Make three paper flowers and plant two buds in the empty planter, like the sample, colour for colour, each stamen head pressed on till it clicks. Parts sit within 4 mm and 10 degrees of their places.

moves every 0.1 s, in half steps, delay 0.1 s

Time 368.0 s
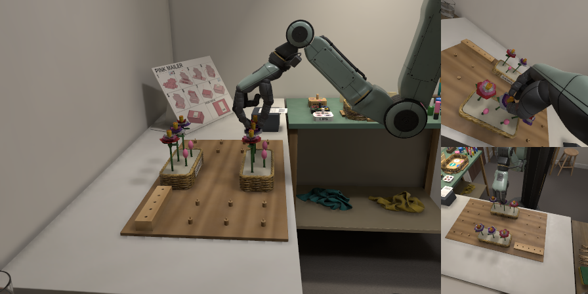C520 R520575512500600500402500518018t520537649i530575650m508575650r487549580e615570492

R498500494t500505500i500495500m500495500
R499500496i500495500m500495500
Rt500505500i500494500m500495500
Rt500504500i500495500m500495500
Rt500502500i500494500m500495500
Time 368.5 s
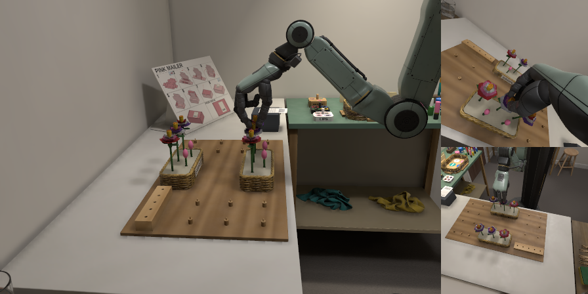C520 R520575511500600500402500518006t520542649i531568651m508568650r487549580e615570492

R501498502503500500500t500502499i500498499m500499499
R501496504507500500500t500503499r500500498
R501494504507500500500r500500497
R501494504506500498500r500500497
R500496503r500500497
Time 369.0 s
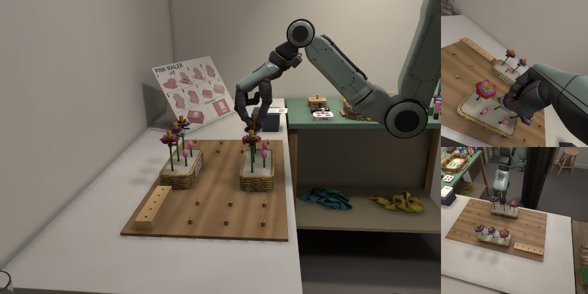C520 R520574512501600504402500518006t520543649i531567650m508568650r487549577e615570492

hold
hold
hold
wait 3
R500502500501506502500
R501504502501512502500
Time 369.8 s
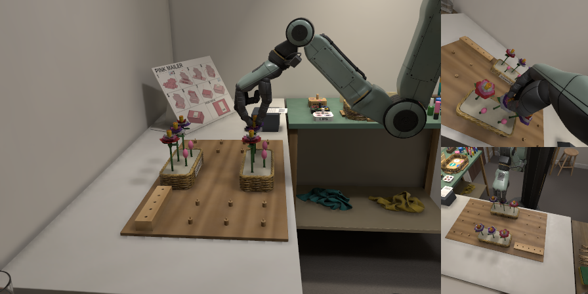C520 R520574512501600505402500519006t520543649i531567650m508568650r487549575e615570492

R502506499500510500500
R500506500
hold
R500502500
hold
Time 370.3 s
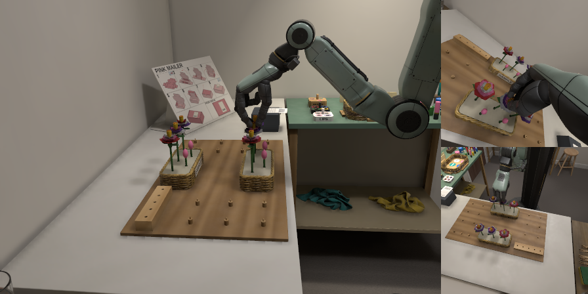C520 R520575512501600505403500524006t520543649i531567650m508568650r487549575e616571491

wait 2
Rt501502500i500499500
Rt500499500i500499500m500499500
Ri500501500m500501500
hold
Rt500499500i500502500m500502500
Rt500498500i500502500m500502500
Rt500495500i500506500m500506500
Rt500493500i500509500m500508500r500500502
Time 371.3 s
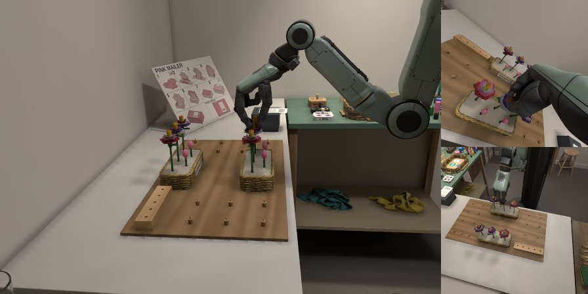C520 R520575512501600505403500524012t519540649i531570650m508571650r487549575e616571491

Rt500490500i500511500m500511500r500500503
Rt500489500i500511500m500511500r500500503
Ri500509500m500509500r500500502
Rm500505500r500500502
hold
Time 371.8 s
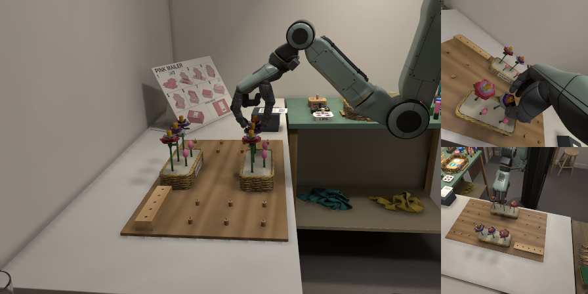C520 R520575512501600505403500524039t519527649i531585650m508585650r487548579e616571491

hold
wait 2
R500492500
R500478500
R498464504
R492452510
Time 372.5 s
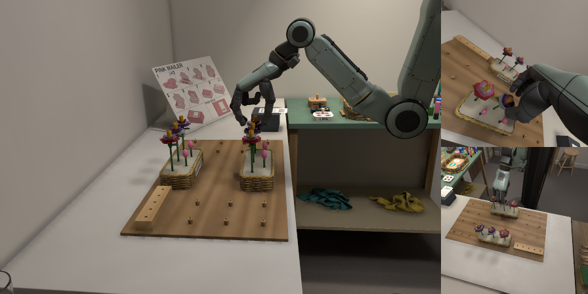C520 R520572512501600505403500524040t519526649i531586650m508586650r487548580e613570492

R485446520
R476440532
R474446533
R479466529
R487484519
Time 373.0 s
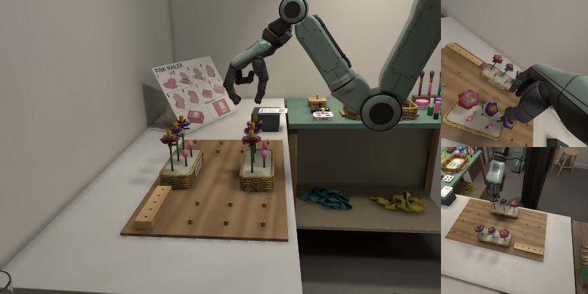C520 R515558519501600505403500524040t519526649i531586650m508586650r487548580e598565498

hold
hold
hold
R500500500
hold
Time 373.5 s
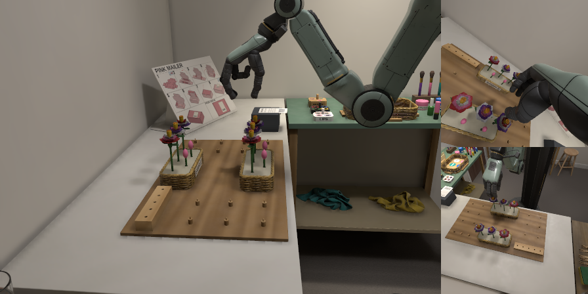C520 R514557521501600505403500524040t519526649i531586650m508586650r487548580e597564499

hold
hold
hold
hold
hold
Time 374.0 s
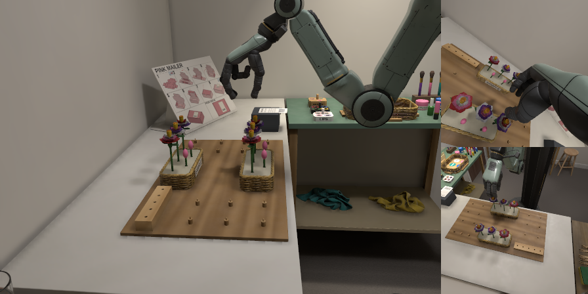C520 R514557521501600505403500524040t519526649i531586650m508586650r487548580e597564499

hold
hold
hold
hold
hold
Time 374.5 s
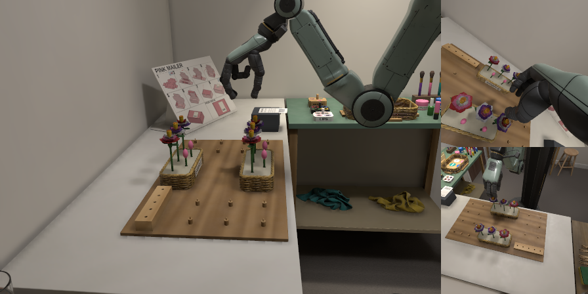C520 R514557521501600505403500524040t519526649i531586650m508586650r487548580e597564499

done
